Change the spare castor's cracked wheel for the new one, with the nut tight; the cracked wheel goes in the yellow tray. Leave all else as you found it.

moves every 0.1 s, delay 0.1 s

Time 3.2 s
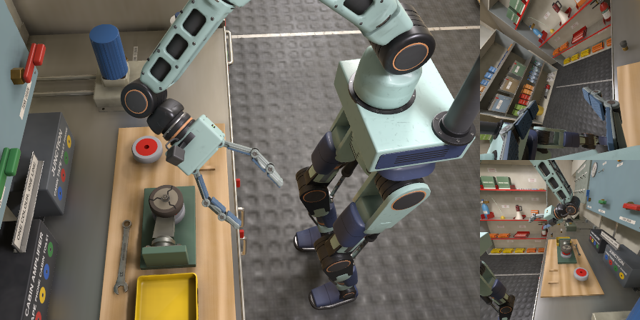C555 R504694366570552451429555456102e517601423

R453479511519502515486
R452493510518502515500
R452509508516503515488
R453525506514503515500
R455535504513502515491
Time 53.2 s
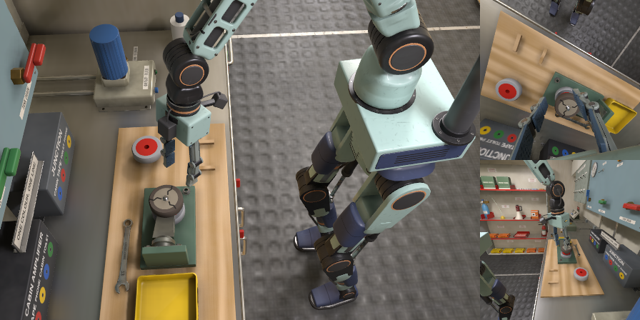C555 R467715396484598486568501427065e533586432

R493500479490520514528
R494505481492518513500
R496508486494513510500
R497509493496507507500
R498507498498503503500
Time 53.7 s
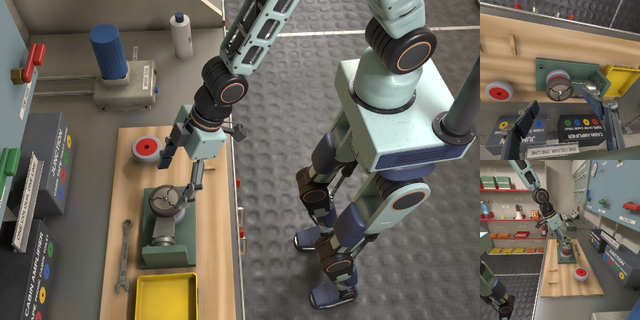C555 R464716387458588480542500409098e540583424

R500503500500501501500
hold
hold
hold
R498503499
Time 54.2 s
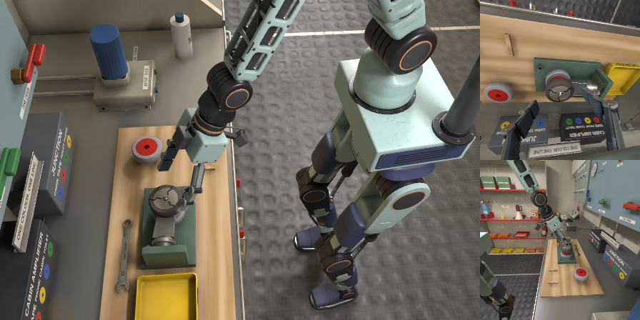C555 R464717387456587480541500409098e540584421

R496507498500500500497
R493513497
R491516496
R492515496
R494512497
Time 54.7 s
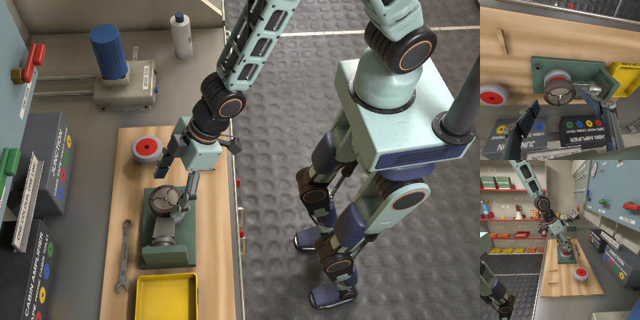C555 R460723386456588480541500409095e535587418

R496507499
R498504500
hold
hold
R500499500500500500460
